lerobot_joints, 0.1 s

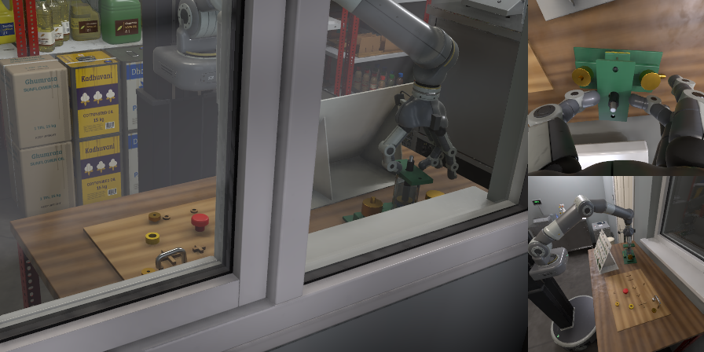R joints -4 56 23 63 -45 79 -73, 736 180 968, -1 -4 -100, 21 98 -4, 45, tips 0 -38 161, 30 95 176, 0 31 160, -30 94 176. Torso joints 802. Base. Camera 1800 -945 1641, -75 51 -43, 54 84 6
{"j1.pos": -4.0, "j2.pos": 55.5, "j3.pos": 22.6, "j4.pos": 63.0, "j5.pos": -44.6, "j6.pos": 78.6, "j7.pos": -73.0, "grip.pos": 30, "thumb_x.pos": 0.0, "thumb_y.pos": -38.0, "thumb_z.pos": 161.4, "index_x.pos": 30.3, "index_y.pos": 95.1, "index_z.pos": 175.8, "middle_x.pos": 0.0, "middle_y.pos": 30.5, "middle_z.pos": 160.1, "ring_x.pos": -30.3, "ring_y.pos": 94.2, "ring_z.pos": 176.3, "t1.pos": 802.4, "forward.pos": 0.0, "left.pos": 0.0, "turn_left.pos": 0.0}

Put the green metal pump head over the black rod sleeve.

{"j1.pos": -4.1, "j2.pos": 55.9, "j3.pos": 22.5, "j4.pos": 63.0, "j5.pos": -44.6, "j6.pos": 78.0, "j7.pos": -72.7, "grip.pos": 20, "thumb_x.pos": 0.0, "thumb_y.pos": -23.8, "thumb_z.pos": 154.6, "index_x.pos": 30.3, "index_y.pos": 94.7, "index_z.pos": 176.0, "middle_x.pos": 0.0, "middle_y.pos": 8.6, "middle_z.pos": 149.2, "ring_x.pos": -30.3, "ring_y.pos": 94.2, "ring_z.pos": 176.2, "t1.pos": 802.3, "forward.pos": 0.0, "left.pos": 0.0, "turn_left.pos": 0.0}
